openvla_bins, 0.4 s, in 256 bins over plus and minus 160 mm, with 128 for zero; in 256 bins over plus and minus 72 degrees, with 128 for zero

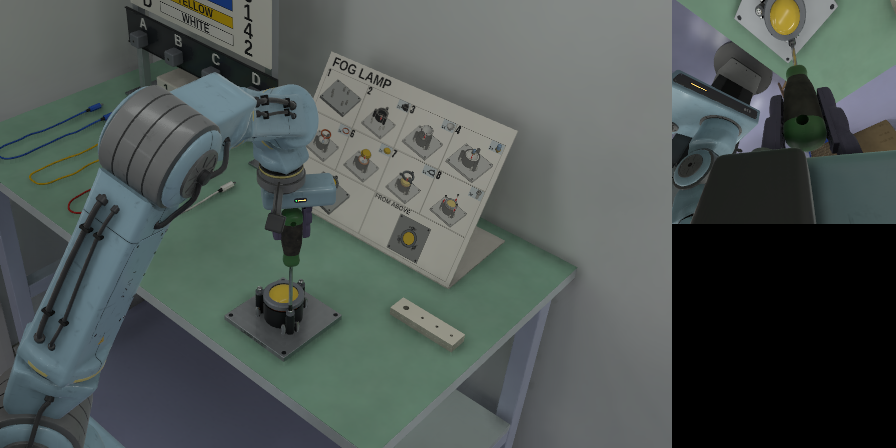R -82 9 1283, -4 79 61, 98 -8 17, 31. Base. Camera 1807, 5 -80 -60

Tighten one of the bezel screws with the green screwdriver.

130 122 136 124 192 177 77 128 128 128
